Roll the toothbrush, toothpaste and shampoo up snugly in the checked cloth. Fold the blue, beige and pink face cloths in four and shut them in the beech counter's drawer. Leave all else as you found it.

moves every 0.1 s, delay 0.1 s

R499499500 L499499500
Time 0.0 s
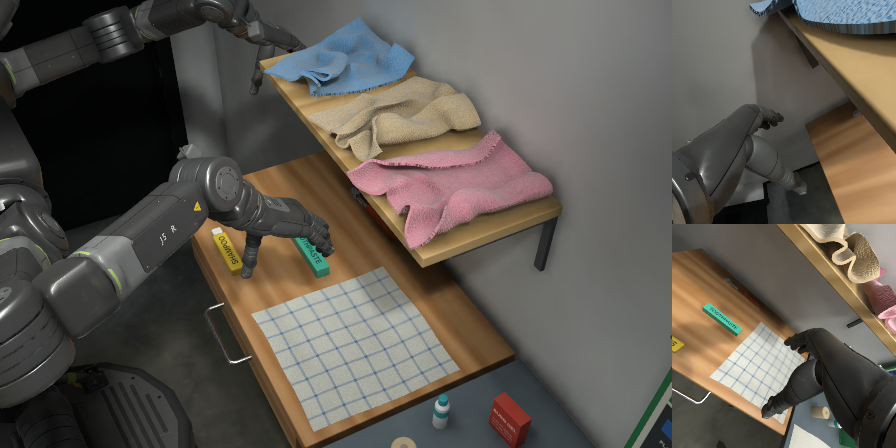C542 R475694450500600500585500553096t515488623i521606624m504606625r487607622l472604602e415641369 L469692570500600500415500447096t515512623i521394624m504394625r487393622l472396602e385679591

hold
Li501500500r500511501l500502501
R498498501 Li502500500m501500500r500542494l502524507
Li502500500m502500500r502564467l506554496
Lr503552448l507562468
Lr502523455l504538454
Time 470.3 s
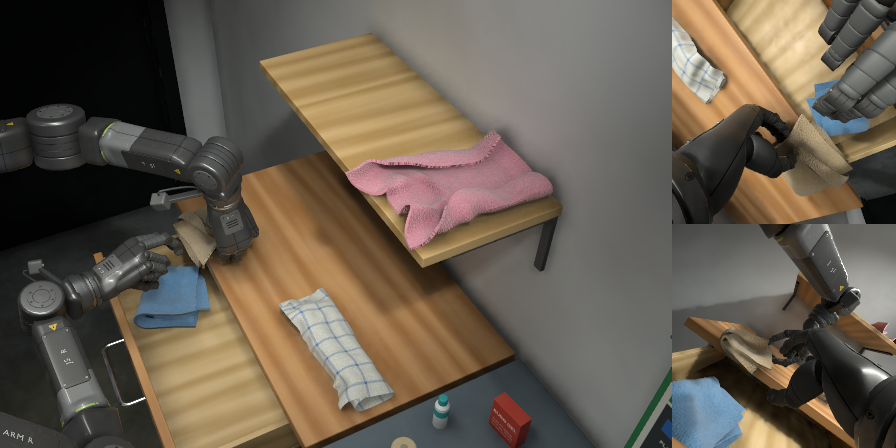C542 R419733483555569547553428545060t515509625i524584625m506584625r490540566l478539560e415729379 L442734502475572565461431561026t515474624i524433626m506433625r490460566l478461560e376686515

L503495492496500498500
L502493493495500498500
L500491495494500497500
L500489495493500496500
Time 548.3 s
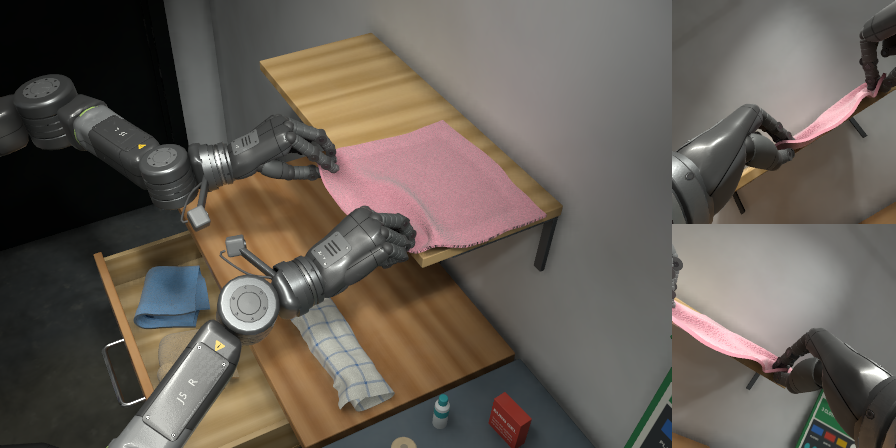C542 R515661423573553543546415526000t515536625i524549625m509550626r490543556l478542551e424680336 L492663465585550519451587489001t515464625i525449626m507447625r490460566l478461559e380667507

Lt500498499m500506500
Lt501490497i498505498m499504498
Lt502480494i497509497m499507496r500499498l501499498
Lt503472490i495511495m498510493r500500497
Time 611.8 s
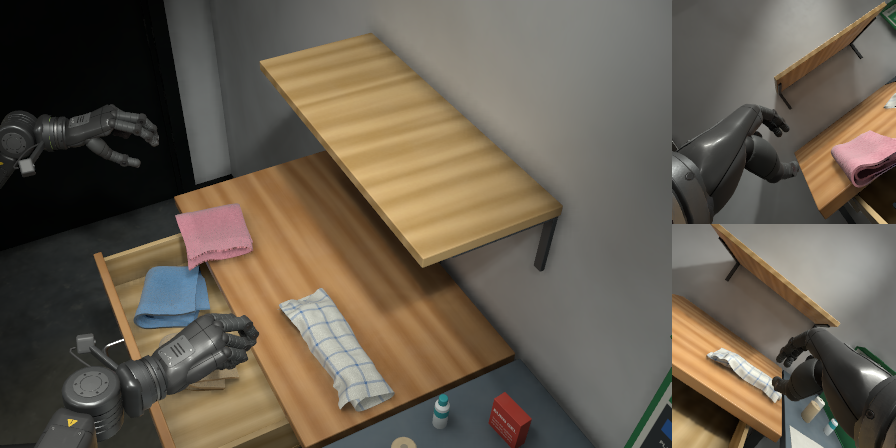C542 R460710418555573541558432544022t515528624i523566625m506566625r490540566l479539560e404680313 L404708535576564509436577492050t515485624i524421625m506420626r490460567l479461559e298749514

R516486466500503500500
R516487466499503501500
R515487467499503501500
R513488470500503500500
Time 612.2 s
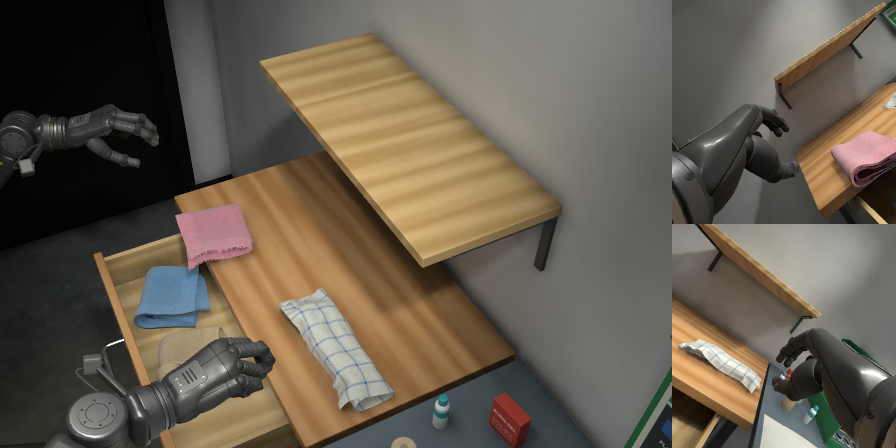C542 R467705403555574538561433542022t515528624i523566625m506566625r490540566l479539560e392677305 L404708535576564509436577493050t515485624i524421625m506420626r490460567l479461559e298749514

R511490476500503500500
R507493484
R505495490
R502497496
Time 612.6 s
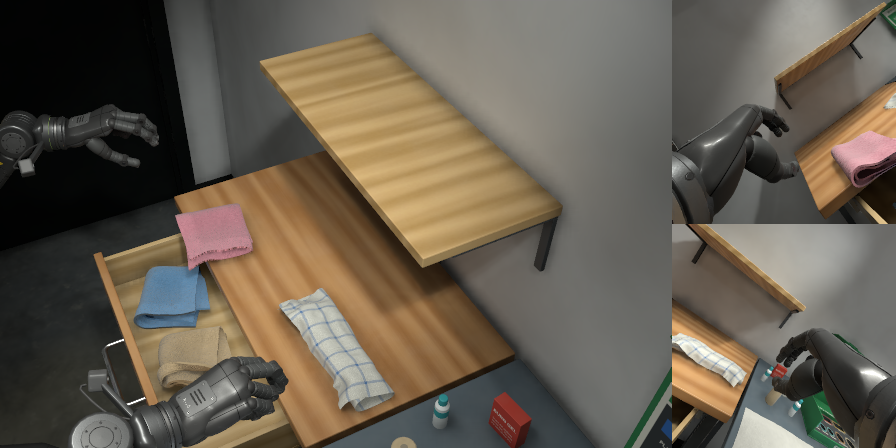C542 R471701394556574537562433540022t515528624i523566625m506566625r490540566l479539560e385675302 L404708535576564509436577493050t515485624i524421625m506420626r490460567l479461559e298749514

hold
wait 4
R499500502
hold
R500499502
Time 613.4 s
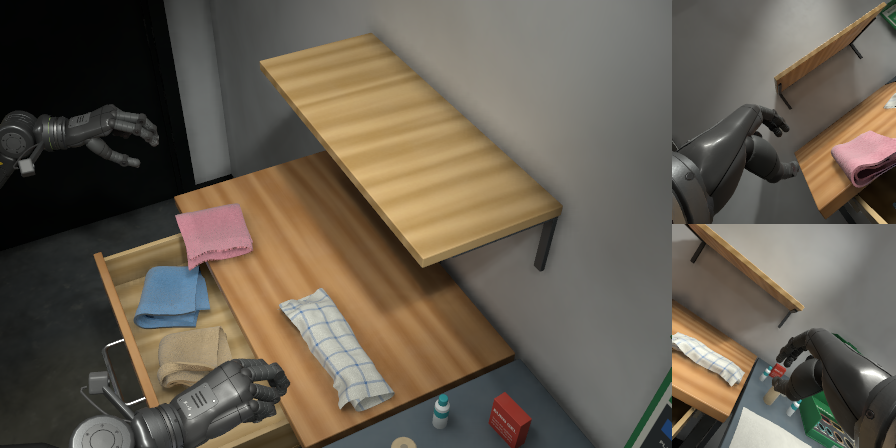C542 R471701393556574537562433540022t515528624i523566625m506566625r490540566l478539560e385675302 L404708535576564509436577493050t515485624i524421625m506420626r490460567l479461559e298749514

hold
hold
hold
L501498498500501499500
L503495492502504497500
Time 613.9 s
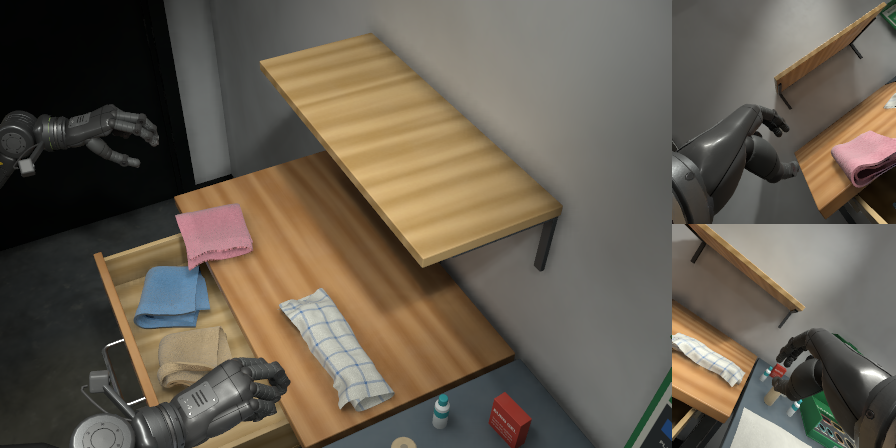C542 R472701394556574537562433540022t515528624i523566625m506566625r490540566l479539560e385675302 L404708535576564509436577493050t515485624i524421625m506420626r490460567l479461559e298749514

L507490484504507495500
L510484475505511491500e501497507
L511479465506514488500e500495509
L510476458506516485500e500494510
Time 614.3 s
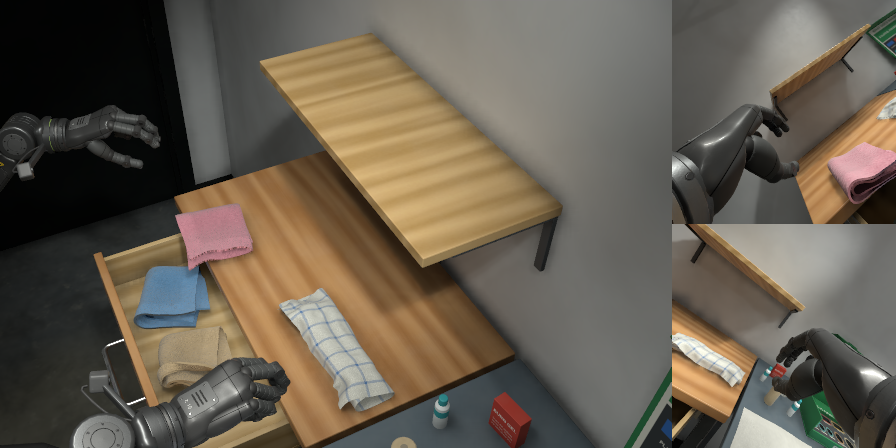C542 R472701394556574537562433540022t515528624i523566625m506566625r490540566l479539560e385675302 L407704528581558504442581503050t515485624i524421625m506420626r490460567l479461559e299748516

L508473455505516482500e501494510
L505471455503515480500e501494512
L502471457500514479500e501492514
L499474462496511480500e501491514
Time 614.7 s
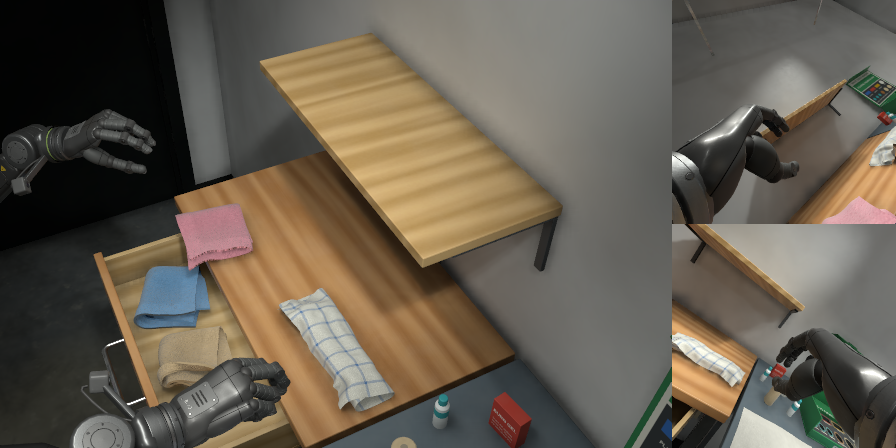C542 R472701394556574537562433540022t515528624i523566625m506566625r490540566l478539560e385675302 L411692509593536488467592520050t515485624i524421625m506420626r490460567l479461559e300746520

L499478471492506483500e501490515
L501486480489501487500e501490515
L504496490488496492500e501489515
L508508498487492499500e501489514
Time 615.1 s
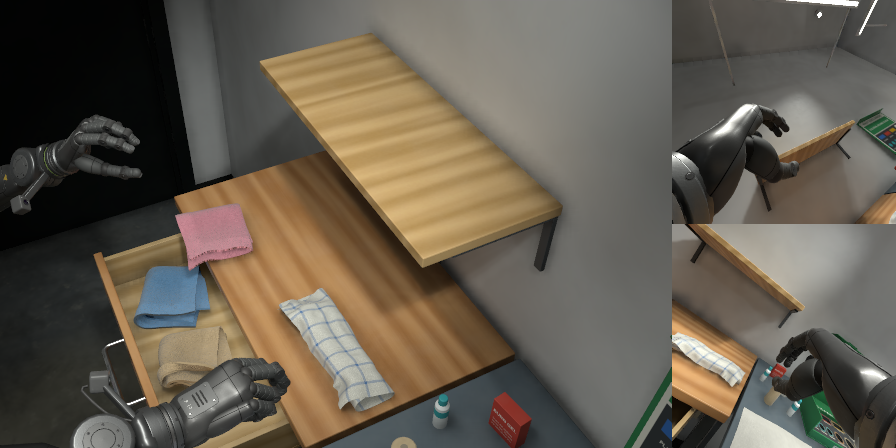C542 R472701394556574537562433540022t515528624i523566625m506566625r490540566l479539560e385675302 L412683495597511477492599513050t515485624i524421625m506420626r490460567l479461559e300742526

L512521505488489507500e501489512
L513534509490487513500e500490512
L511547510493485518500e499489512
L508555510496485522500e499489512
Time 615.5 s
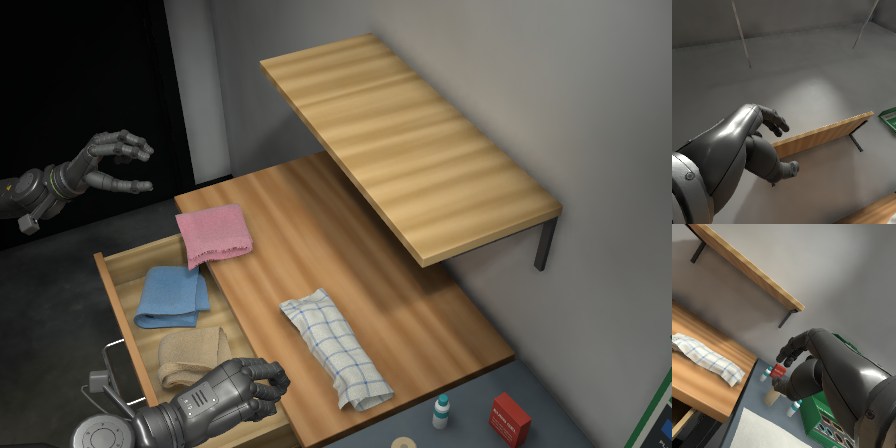C542 R472701394556574537562433540022t515528624i523566625m506566625r490540566l479539560e385675302 L416691496598515489485599494050t515485624i524421625m506420626r490460567l479461559e300737532

L503558510499487524500e498490510
L498558509501489525500e498491509
L493553507503492523500e499492508
L490545505503494520500e499493507
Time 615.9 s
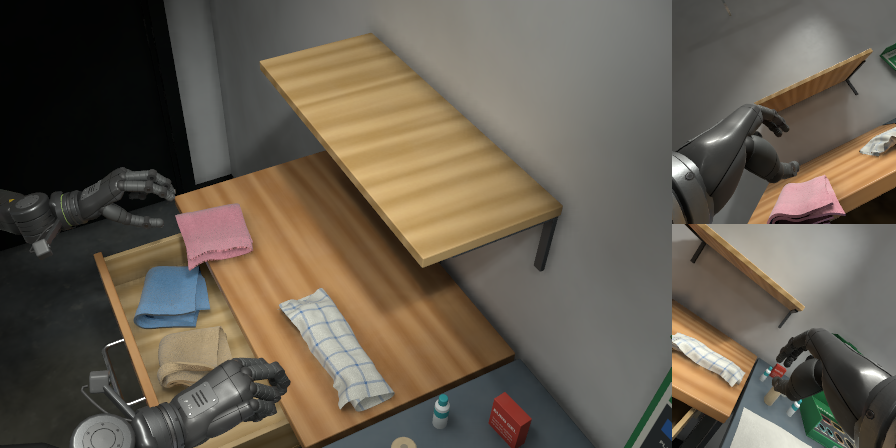C542 R472701394556574537562433540022t515528624i523566625m506566625r490540566l479539560e385675302 L418717501588546507455588486050t515485624i524421625m506420626r490460567l479461559e299734536

L490535504503495517500e500495505
L493522502502497511500e501496503
L496511501501499506500e501498502
hold
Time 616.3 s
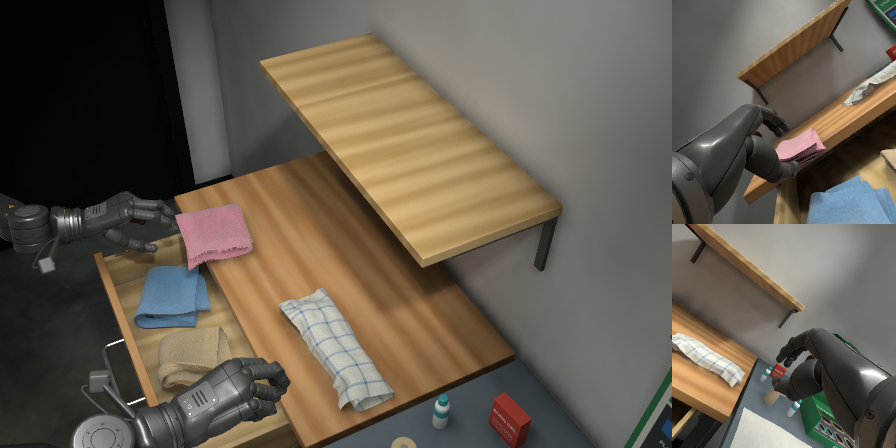C542 R472701394556574537562433540022t515528624i523566625m506566625r490540566l479539560e385675302 L414733502574566516436575485050t515485624i524421625m506420626r490460567l479461559e299731538

hold
hold
hold
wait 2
L499499502
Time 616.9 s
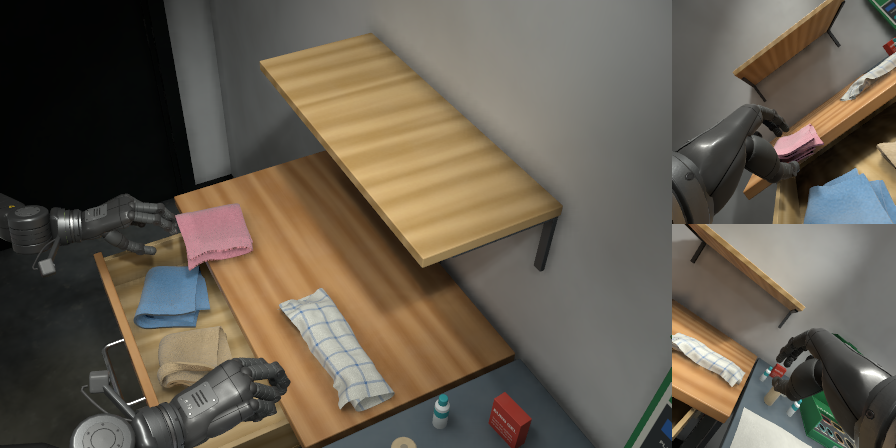C542 R472701394556574537562433540022t515528624i523566625m506566625r490540566l479539560e385675302 L414734502572567516434574486050t515485624i524421625m506420626r490460567l479461559e299731538

L499499503
hold
L500500501
hold
Lt500501500
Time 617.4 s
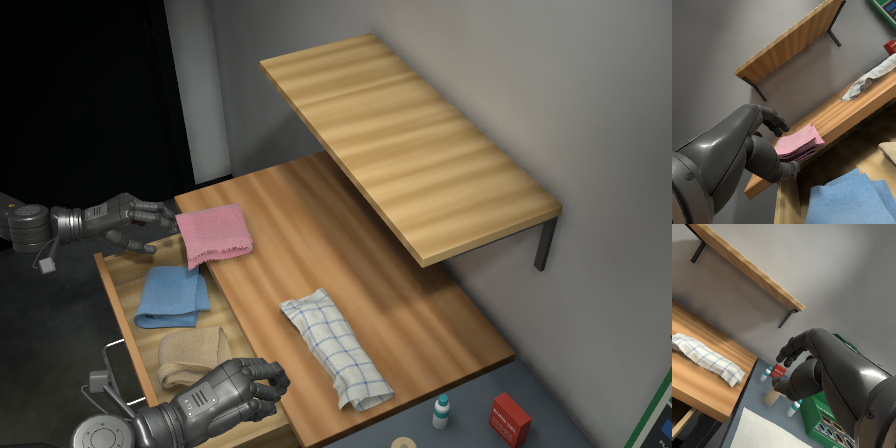C542 R472701394556574537562433540022t515528624i523566625m506566625r490540566l479539560e385675302 L414734503572567516434574486050t515485624i524421625m506420626r490460567l479461559e299731538

L500500501t500506500i500494500m500494500
L502502501500499499500t500512500i500489500m500489500
L505505501t500512500i500488500m500488500
L507508501500499499500
L508508502501498498500
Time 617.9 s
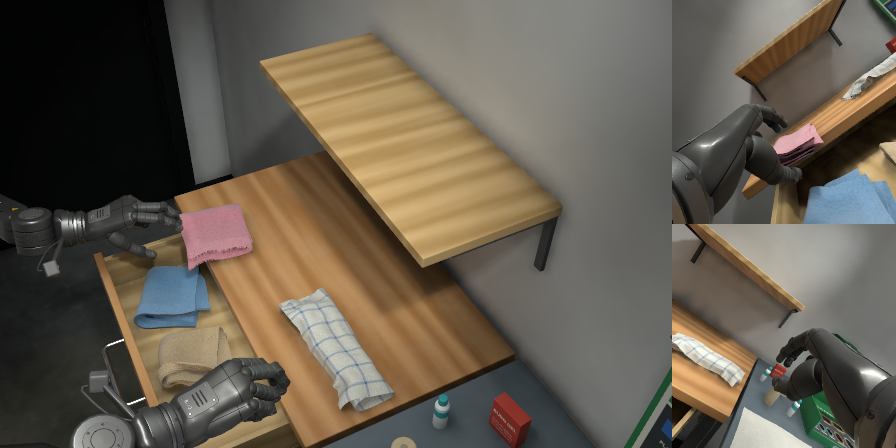C542 R472701394556574537562433540022t515528624i523566625m506566625r490540566l479539560e385675302 L415736503573566517435575485073t515497625i524409625m506409626r490460567l479461559e299732537

L508508503
L509508503500499499500
L509507503500499499500
L509507503500499499500
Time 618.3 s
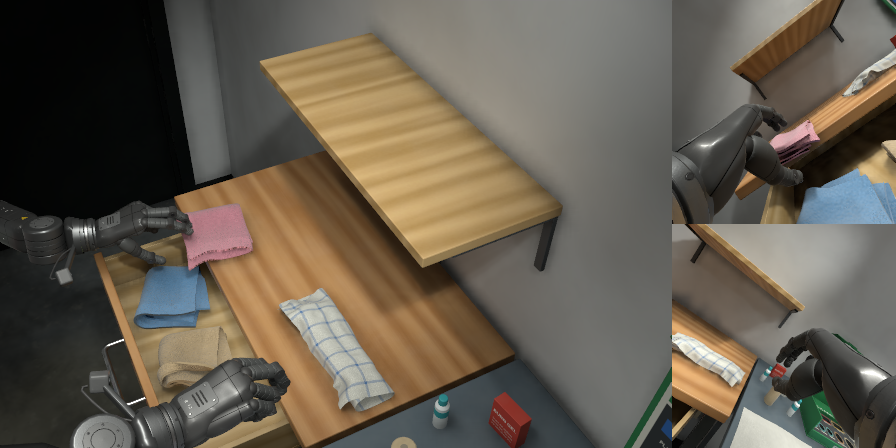C542 R472701394556574537562433540022t515528624i523566625m506566625r490540566l479539560e385675302 L419740504574565519437576484076t515499624i524408625m506408626r490460567l479461559e301735534

L509507503
L510507504
L510507504
L510506504
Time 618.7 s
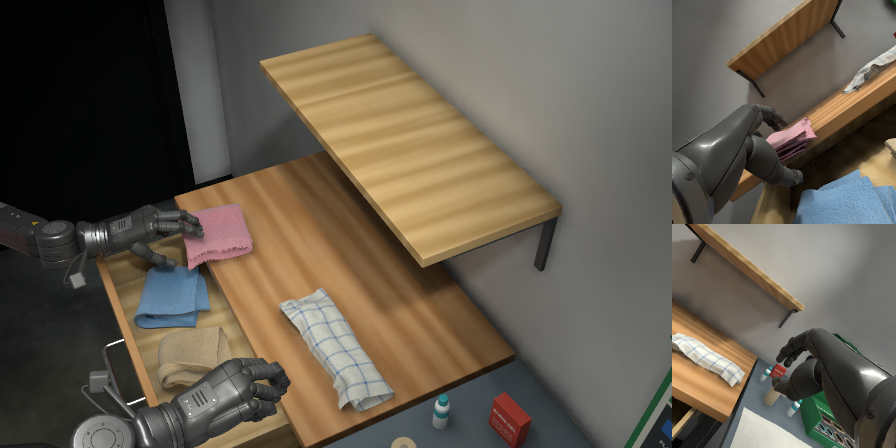C542 R472701394556574537562433540022t515528624i523566625m506566625r490540566l478539560e385675302 L423743505574564519438577484076t515499624i524408625m506408626r490460567l479461559e303737532

L510504504e508499500
L510502504
L510501504
L511501505
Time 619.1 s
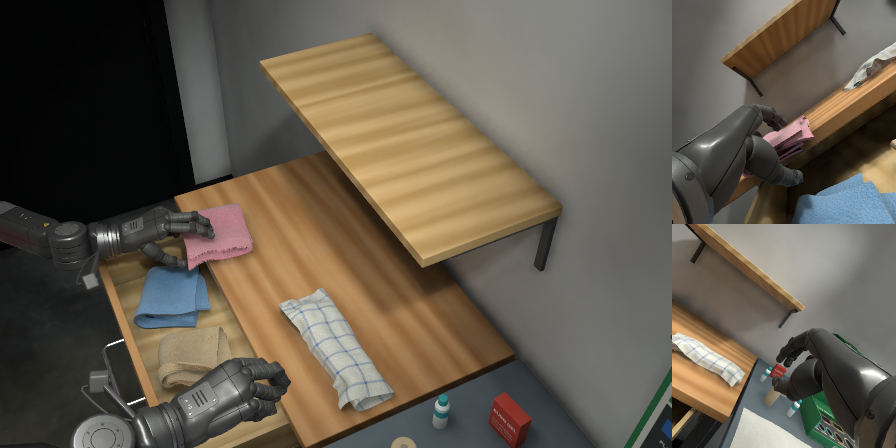C542 R472701394556574537562433540022t515528624i523566625m506566625r490540566l479539560e385675302 L428745507574564519438577484076t515499624i524408625m506408626r490460567l479461559e307738531

L511499506
L509499505
L506499503
L503499502
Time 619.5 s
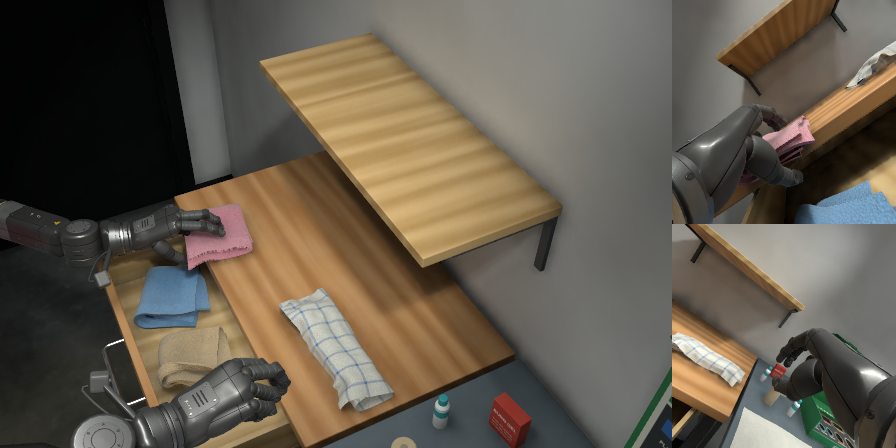C542 R472701394556574537562433540022t515528624i523566625m506566625r490540566l478539560e385675302 L433745509574564519438576484076t515499624i524408625m506408626r490460567l479461559e310738531

hold
hold
L498498500t500499500i500501500m500501500
L498496500t500495500i500505500m500505500
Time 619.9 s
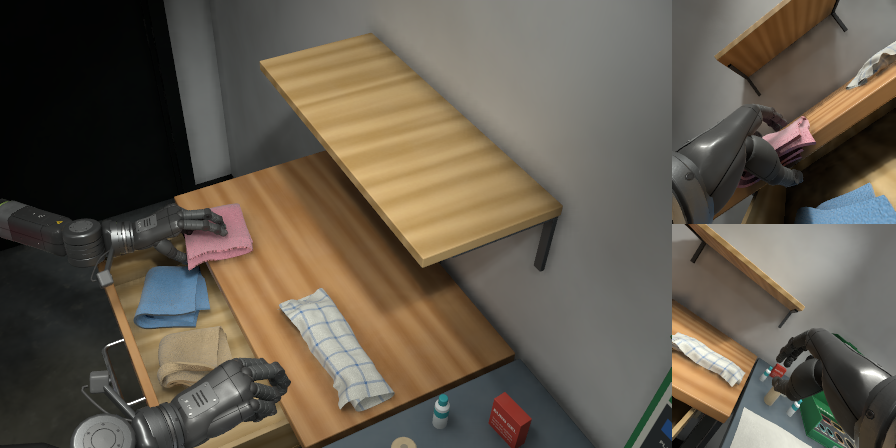C542 R472701394556574537562433540022t515528624i523566625m506566625r490540566l479539560e385675302 L433745509574564519438577484076t515499624i524408625m506408626r490460567l479461559e311738531

L497496500
L497496500t500496500i500505500m500505500
L497496500t500496500i500505500m500505500
L497496500t500496500i500505500m500505500
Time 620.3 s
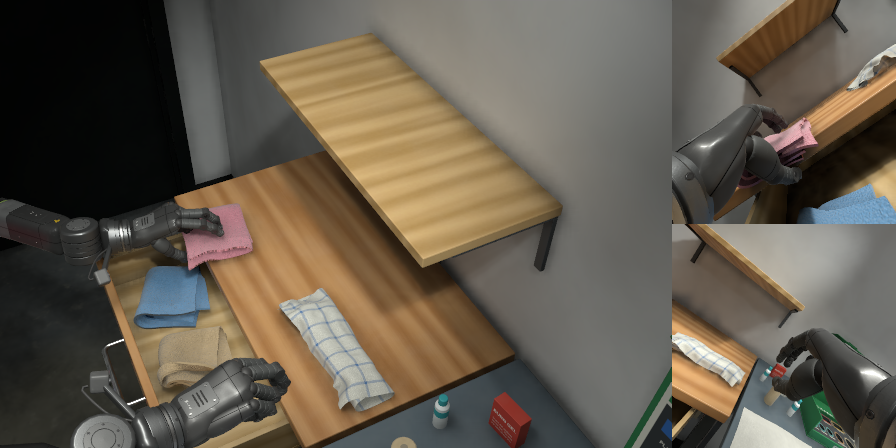C542 R472701394556574537562433540022t515528624i523566625m506566625r490540566l479539560e385675302 L432744509574564519438576484066t515494624i524413625m506413626r490460567l479461559e311738531

L497497500t500496500i500505500m500505500
L497498500t500496500i500505500m500505500
L497498500t500496500i500505500m500505500
Lt500496500i500505500m500506500
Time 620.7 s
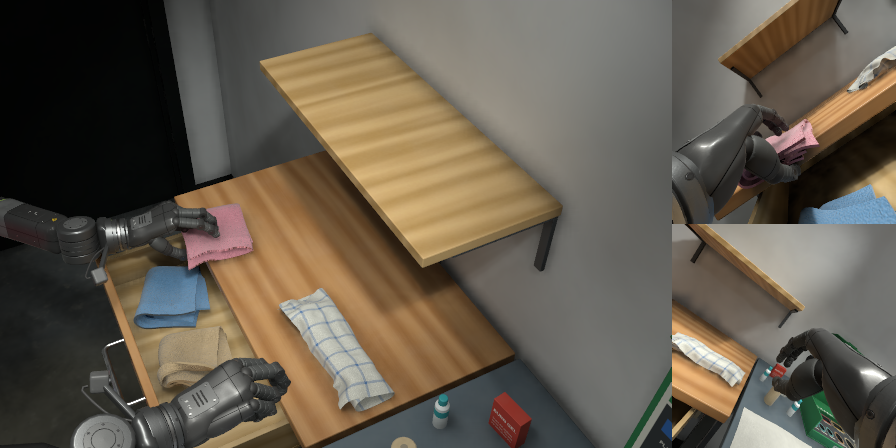C542 R472701394556574537562433540022t515528624i523566625m506566625r490540566l478539560e385675302 L431743508574564519438576484055t515490624i524420625m506419626r490460567l479461559e310737532

L497498501t500496500i500505500m500506500
L497498500t500496500i500505500m500506500
L497498500t500496500i500505500m500506500
Lt500496500i500505500m500506500
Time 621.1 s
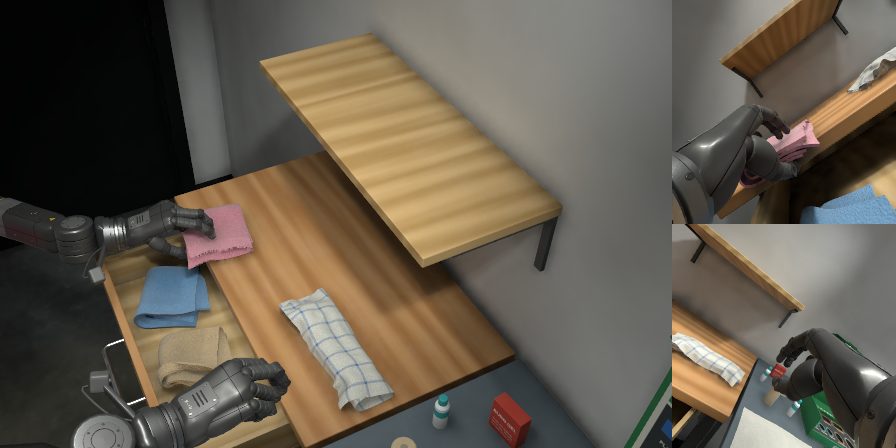C542 R472701394556574537562433540022t515528624i523566625m506566625r490540566l478539560e385675302 L430742508574564519438577484044t515485624i524426625m506427626r490460567l479461559e310737532

L497499500t500495500i500505500m500506500
Lt500495500i500505500m500506500
L497499500t500495500i500505500m500506500
L497499500t500495500i500505500m500506500
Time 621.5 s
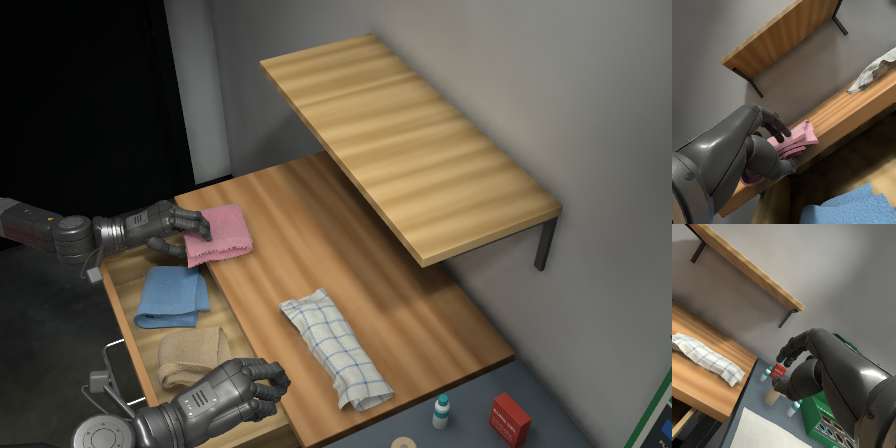C542 R472701394556574537562433540022t515528624i523566625m506566625r490540566l479539560e385675302 L430742508574564519438577484032t515480625i524432625m506434626r490460567l479461559e309737532

L497500500t500495500i500505500m500506499
Lt500495500i500505500m500507499
L498499500t500494500i500506500m500506499
L498498500499500501500t500494500i500506500m500506500
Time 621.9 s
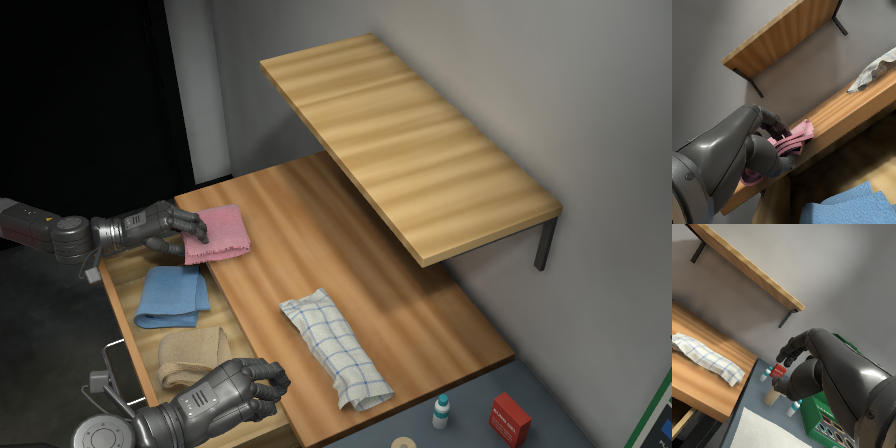C542 R472701394556574537562433540022t515528624i523566625m506566625r490540566l478539560e385675302 L429742508574564519438577484021t515474625i524438626m506440626r490460567l479461559e308737532

L497499500499500502500t500494500i500506500m500506500
L498499500499500503500t500494500i500507500m500507499
Lt500493499i500508499m500509498
Lt500491499i499509499m500504498
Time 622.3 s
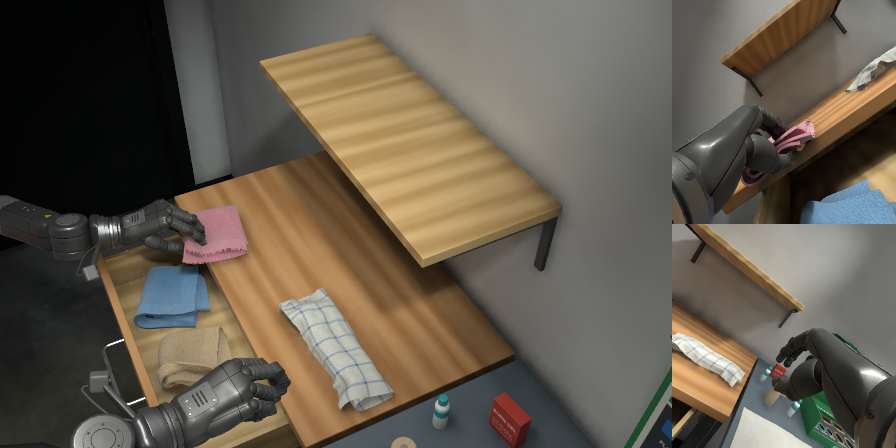C542 R472701394556574537562433540022t515528624i523566625m506566625r490540566l478539560e385675302 L428741507572567519435575483014t515471625i525442627m506442628r490460567l479461559e309736533

L499500501t500495499i499507499m500505498
Lt501488497i498508497m499509496r500500499l500500499
Lt502481494i497512495m499513494r500500497l500500497
Lt502476492i496513494m499515493
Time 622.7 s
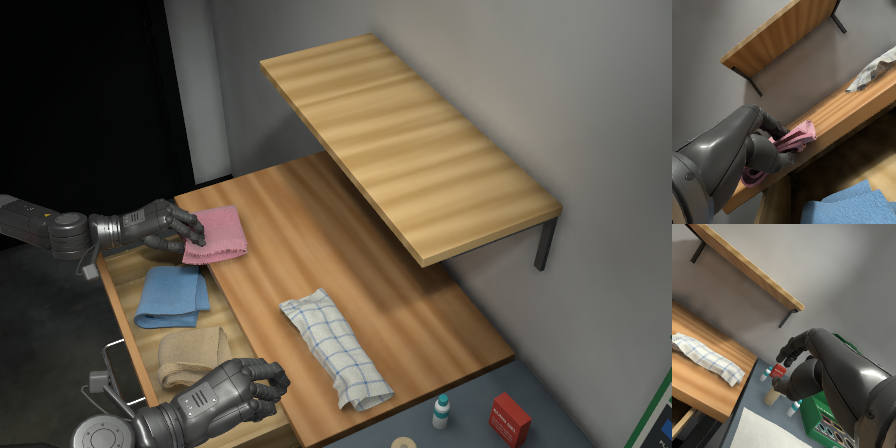C542 R472701394556574537562433540022t515528624i523566625m506566625r490540566l479539560e385675302 L428741507572567519435574483011t515470625i525444627m507443627r490460566l479461559e309736533

R499499501 Li496513495r500500497
Lt502479493r500500497l501499498
Ll501499498
Lr500500497l500499498
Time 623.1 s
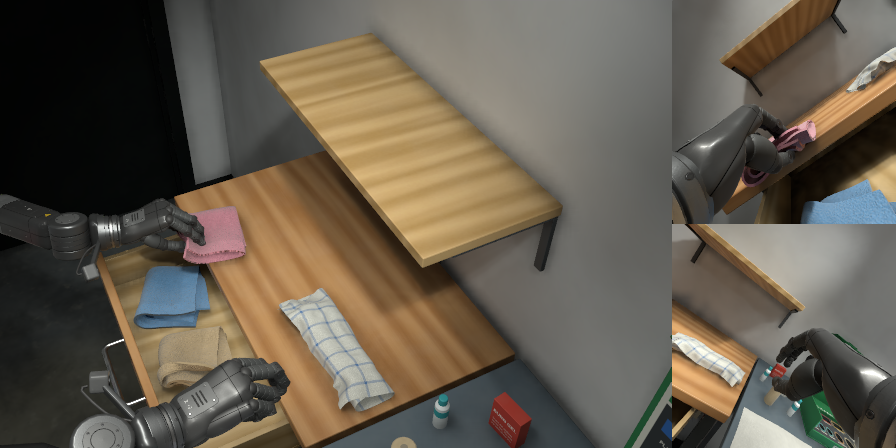C542 R472701394556574537562433540022t515528624i523566625m506566625r490540566l479539560e385675302 L428741508572567519435575483009t515468625i525444627m509444627r491460562l479460556e309736533

Lr499500497l500500498
L499499500l500500498e501496504
L499495500500501501500r500499497l500500498e502494506
L498491500500502501500l500499498e502493507
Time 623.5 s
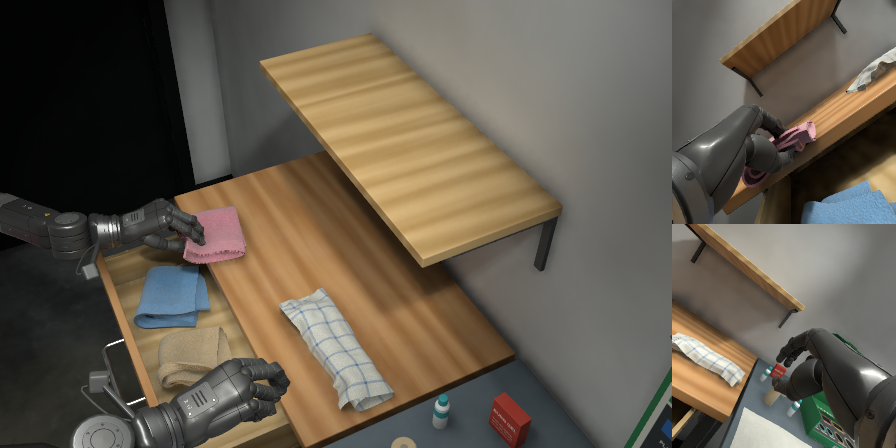C542 R472701394556574537562433540022t515528624i523566625m506566625r490540566l478539560e385675302 L428741507572567518435574483009t515467625i525444627m509444627r490460559l479460553e309735534

L498487499500502501500r500499498
L497485498500503501500r499499499
L497485496500505501500l500499499
L497488494500506501500r500499499
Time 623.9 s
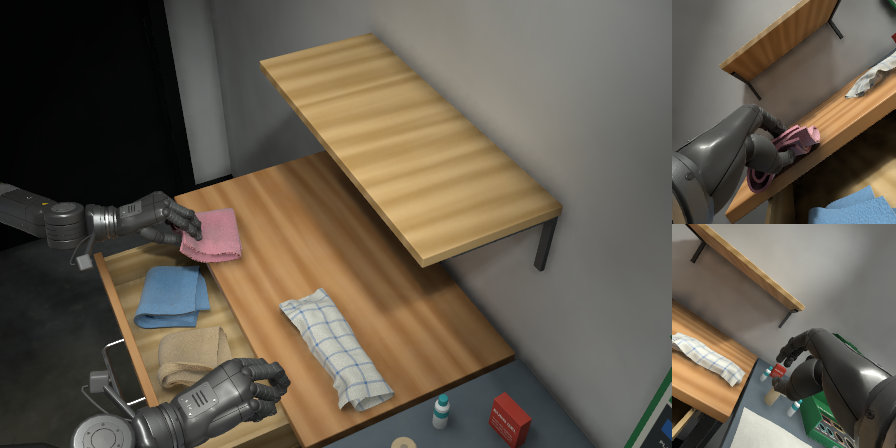C542 R472701394556574537562433540022t515528624i523566625m506566625r490540566l478539560e385675302 L427736506571568516433573486008t515467625i525445627m509444627r490459557l478459551e310732537

L498490491499507500500r500499499
L499492489499508500500r500498499
L499492487500509500500
L500493485500509500500
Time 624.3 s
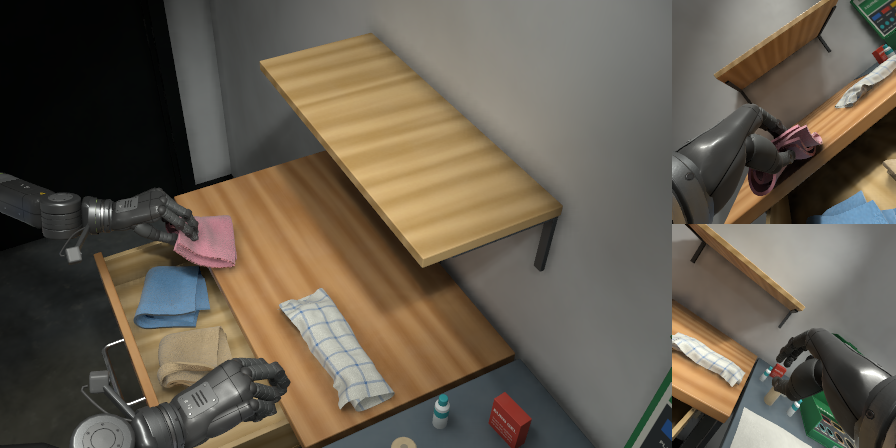C542 R472701394556574537562433540022t515528624i523566625m506566625r490540566l478539560e385675302 L427732502572569508431572493008t516468625i525444627m509444627r490457556l478458551e310728540

L501493484500510500500
L501494483500510500500
L501495483500510500500
L502496482500510500500
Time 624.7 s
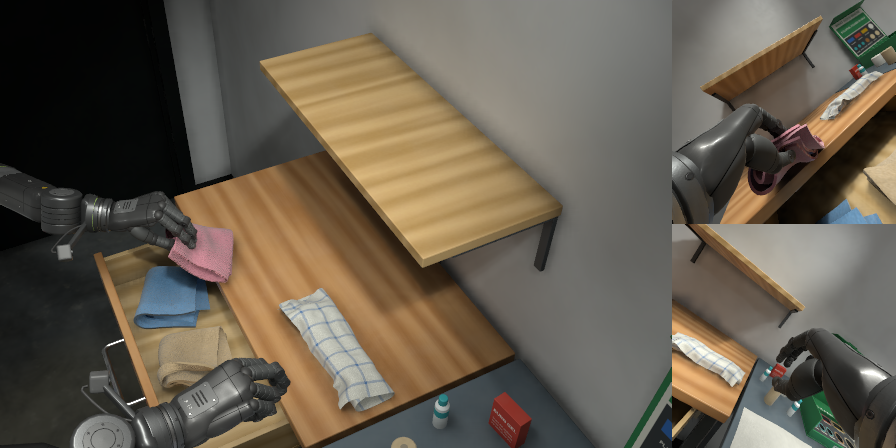C542 R472701394556574537562433540022t515528624i523566625m506566625r490540566l478539560e385675302 L427730494572569498431572503008t516468625i525444627m509444627r490457556l478458551e312725542

L502496482500510500500
L502498482500510500500e510491505
L502498482499510500500m496512494
L502498483499510500500
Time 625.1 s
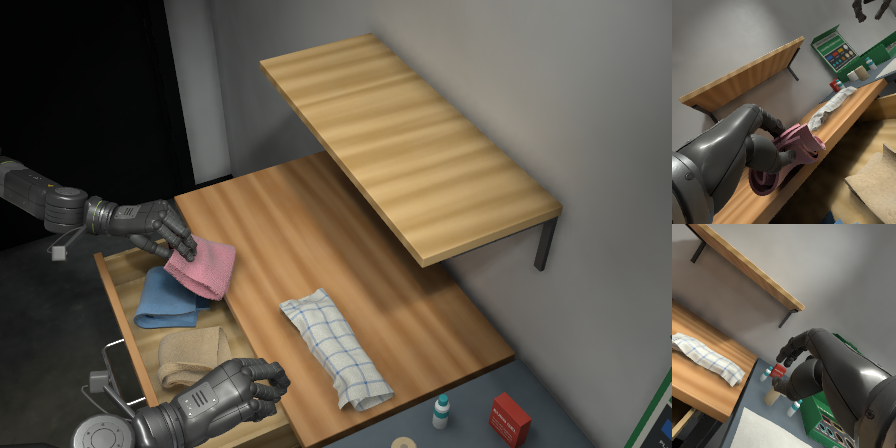C542 R472701394556574537562433540022t515528624i523566625m506566625r490540566l479539560e385675302 L429729486571570487432572513008t517468625i525444627m509445627r490457556l478458551e316722544

L502499483500509500500
L502499483500509500500
L503499481500509500500
L503499481500509500500
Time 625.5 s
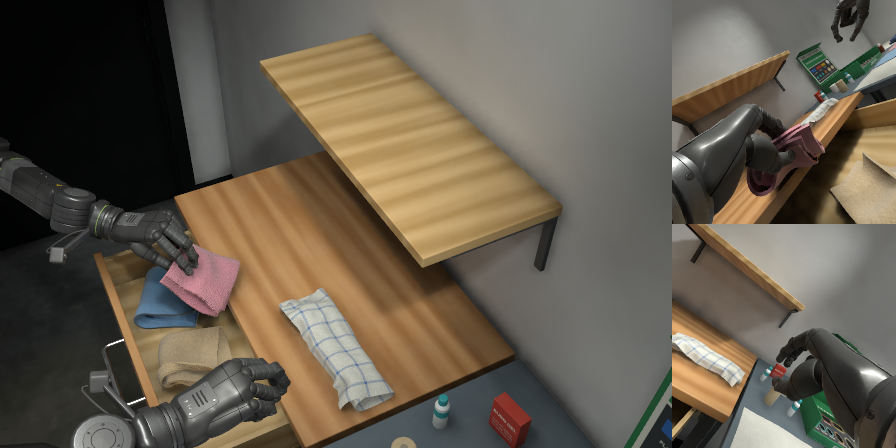C542 R472701394556574537562433540022t515528624i523566625m506566625r490540566l478539560e385675302 L430729477568570477434572522008t516468625i525444627m505445627r490457556l478458551e321720545

L503499481500509501500
L503499481500509501500
L504499481500509500500
L504499480500509500500
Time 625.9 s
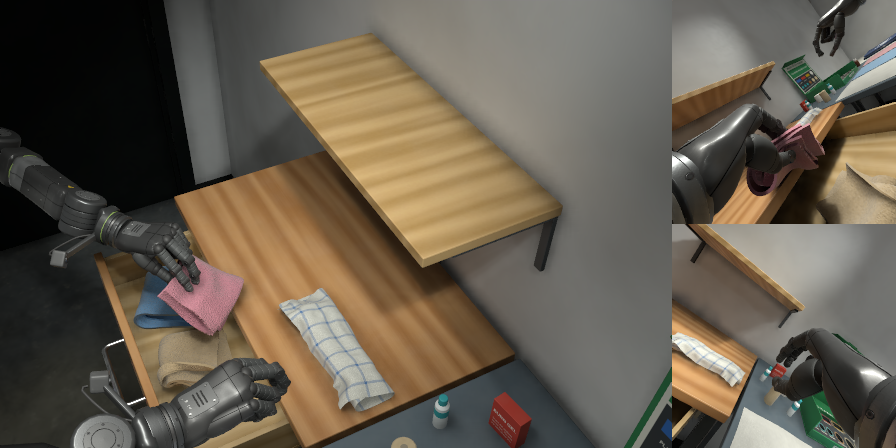C542 R472701394556574537562433540022t515528624i523566625m506566625r490540566l479539560e385675302 L432729468563571469436571531008t516468625i524444627m505445627r490457556l478458551e327717545

L504499480500509500500
L504498480500509501500
L505499481501509501500
L505498481501509500500
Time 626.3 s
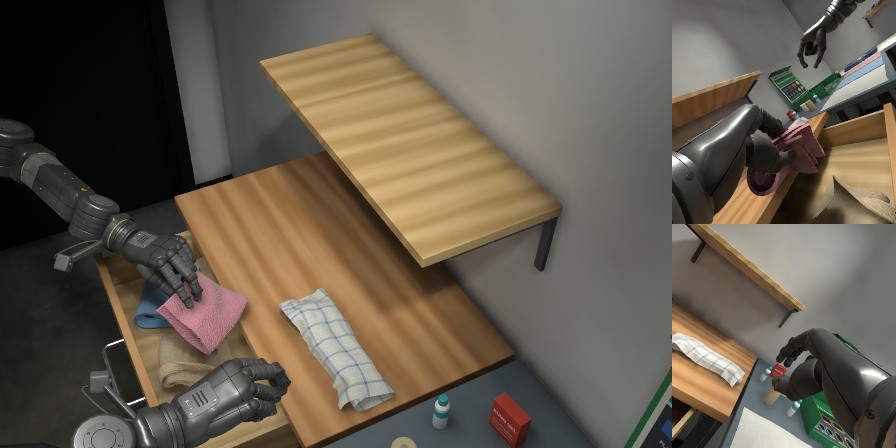C542 R472701394556574537562433540022t515528624i523566625m506566625r490540566l479539560e385675302 L434729459558571461440570539008t517468625i524444627m505445627r490457556l478458551e335713544

L504499481500508500500
L504499481500508500500
L505500481500508501500
L506500483500508501500
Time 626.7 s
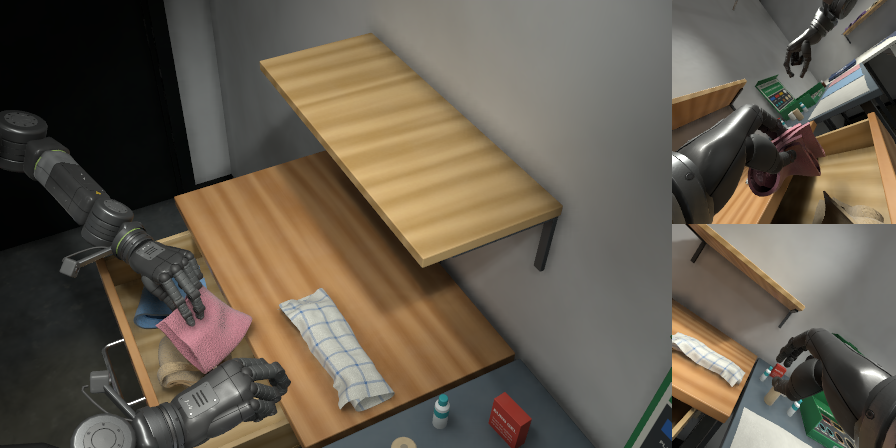C542 R472701394556574537562433540022t515528624i523566625m506566625r490540566l478539560e385675302 L436729451553572455445569547008t517468625i524444627m505445627r490457556l478458551e344707542

L505501482500508500500
L505503482501508500500
L505504482501507500500
L506505483500507500500
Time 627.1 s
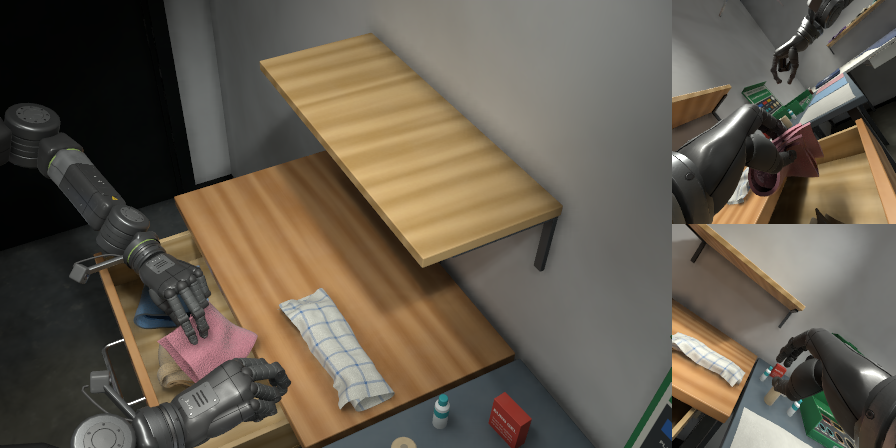C542 R472701394556574537562433540022t515528624i523566625m506566625r490540566l479539560e385675302 L439730443546573450451568554008t518468625i524444627m505446627r490457556l478458551e353701538

L505507483500508500500
L506507483501508500500
L506507482501507501500
L506508482500507501500
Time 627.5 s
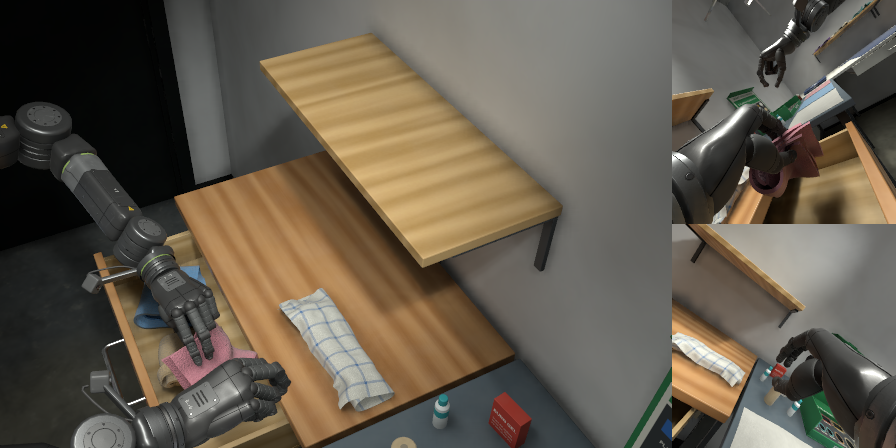C542 R472701394556574537562433540022t515528624i523566625m506566625r490540566l479539560e385675302 L441734435540574445457568559008t518468625i524444627m505446627r490457556l478458551e361697533

L505508483500507500500
L505507485501506500500
L504505488501505500500
L502503492
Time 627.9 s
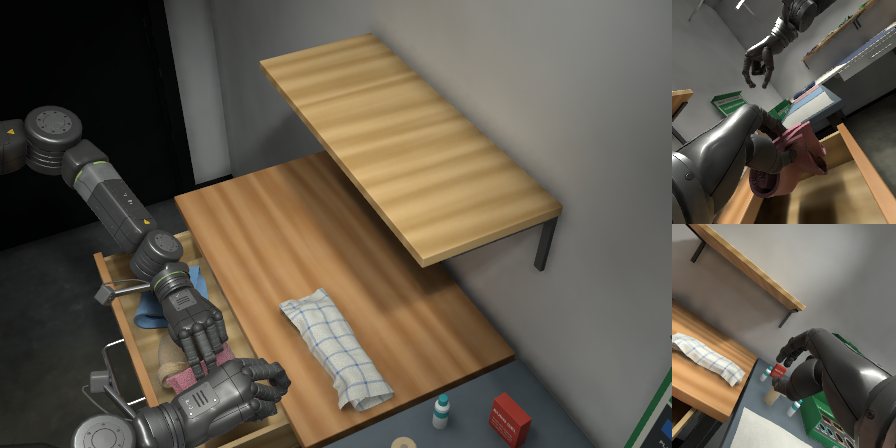C542 R472701394556574537562433540022t515528624i523566625m506566625r490540566l479539560e385675302 L444738427534574443462567564008t518468625i524444627m505446627r490457556l478458551e368695525

L501502495500502500500
hold
L499499500
hold
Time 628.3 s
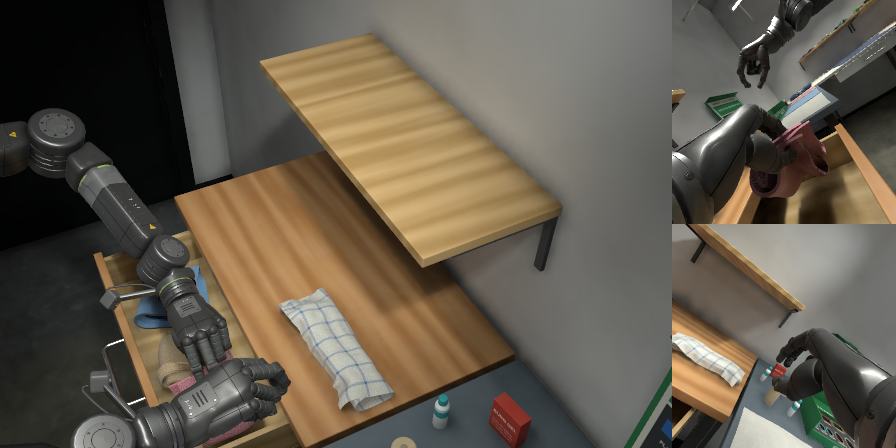C542 R472701394556574537562433540022t515528624i523566625m506566625r490540566l478539560e385675302 L445739426532575442463567565008t519468625i524444627m505446627r490457556l478458551e370694522

hold
hold
hold
hold
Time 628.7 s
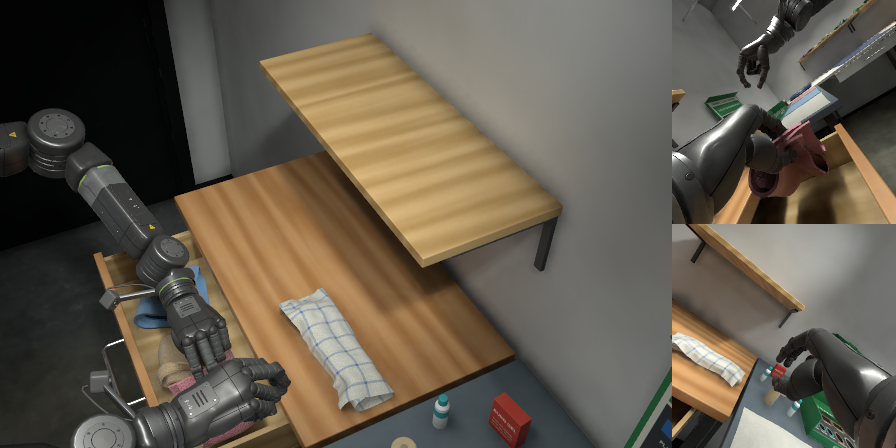C542 R472701394556574537562433540022t515528624i523566625m506566625r490540566l478539560e385675302 L444739426532575442463567565008t519468625i524444627m505446627r490457556l478458551e370694522

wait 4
L499500500
L499501500500500499500
L499504500
L499506501
